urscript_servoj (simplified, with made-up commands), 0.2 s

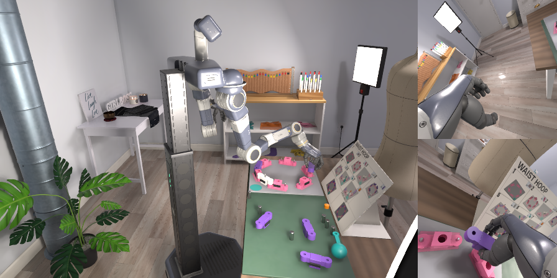R joints -13 24 1 71 -32 -75 59, 565 -194 109, 0 -1 -100, 71 -70 0, 31, tips 14 22 124, 24 68 126, 6 69 125, -10 42 56, -22 42 51. L joints 33 13 39 109 27 -103 -59, 303 471 212, 0 0 -100, -100 -8 0, 49, tips 15 -15 124, 21 -79 125, 4 -79 125, -12 -79 122, -28 -81 109. Torso joints 692. Base. Camera -400 -1278 849, 31 87 -38, 94 -35 -4
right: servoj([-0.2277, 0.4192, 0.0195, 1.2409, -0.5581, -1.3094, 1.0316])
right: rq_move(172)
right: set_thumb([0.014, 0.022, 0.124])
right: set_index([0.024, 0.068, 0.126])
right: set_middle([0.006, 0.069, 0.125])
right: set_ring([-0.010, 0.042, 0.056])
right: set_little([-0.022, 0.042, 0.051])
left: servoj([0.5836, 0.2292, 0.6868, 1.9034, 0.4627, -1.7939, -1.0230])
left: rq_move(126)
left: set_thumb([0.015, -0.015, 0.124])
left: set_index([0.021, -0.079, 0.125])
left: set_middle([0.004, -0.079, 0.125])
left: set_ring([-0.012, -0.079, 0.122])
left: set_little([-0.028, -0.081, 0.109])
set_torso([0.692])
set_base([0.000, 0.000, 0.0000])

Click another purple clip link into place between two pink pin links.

right: servoj([-0.2496, 0.4471, 0.0110, 1.1167, -0.5844, -1.2510, 1.1324])
right: rq_move(211)
right: set_thumb([0.017, 0.049, 0.115])
right: set_index([0.022, 0.052, 0.121])
right: set_middle([0.006, 0.057, 0.120])
right: set_ring([-0.010, 0.042, 0.057])
right: set_little([-0.021, 0.041, 0.051])
left: servoj([0.5843, 0.2284, 0.6876, 1.9047, 0.4641, -1.7953, -1.0235])
left: rq_move(125)
left: set_index([0.021, -0.079, 0.126])
left: set_middle([0.004, -0.078, 0.125])
left: set_little([-0.027, -0.081, 0.109])
set_base([0.000, 0.000, 0.0001])
